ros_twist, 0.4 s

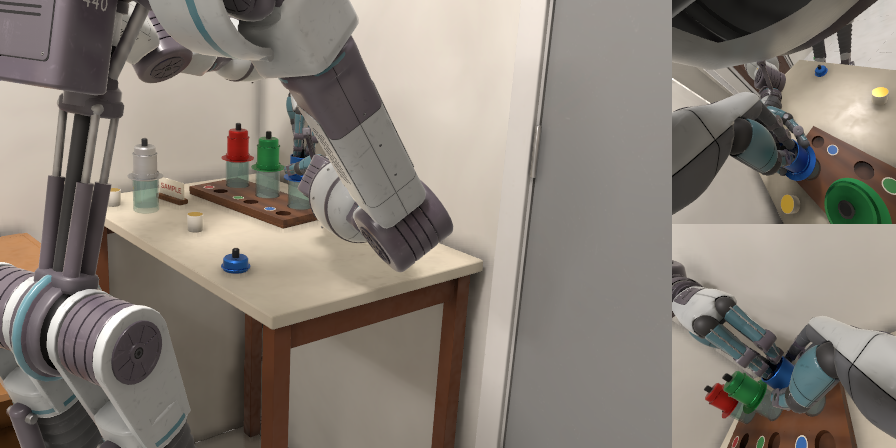R 797 211 113, 33 91 -25, 94 -35 0, 30, tips 22 23 153, 23 90 155, 9 56 79. L 800 220 155, 0 0 -100, 67 74 0, 1, tips 22 -47 153, 34 -67 155, 8 -69 154. Base. Camera -803 -813 581, 82 48 -30, 51 -86 4

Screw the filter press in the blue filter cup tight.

right_twist: {linear: {x: 0.000, y: 0.000, z: 0.000}, angular: {x: 0.00, y: 0.00, z: 0.00}}
right_gripper: {position: 0.015}
right_thumb: {thumb_x: 0.000, thumb_y: 0.000, thumb_z: 0.000}
right_index: {index_x: 0.000, index_y: 0.000, index_z: 0.000}
right_middle: {middle_x: 0.000, middle_y: 0.000, middle_z: 0.000}
left_twist: {linear: {x: -0.004, y: -0.009, z: -0.001}, angular: {x: 0.00, y: 0.00, z: 0.00}}
left_gripper: {position: 0.000}
left_thumb: {thumb_x: 0.003, thumb_y: 0.024, thumb_z: 0.007}
left_index: {index_x: 0.004, index_y: -0.013, index_z: 0.004}
left_middle: {middle_x: 0.000, middle_y: -0.010, middle_z: 0.005}
cmd_vel: {linear: {x: 0.000, y: 0.000}, angular: {z: 0.000}}
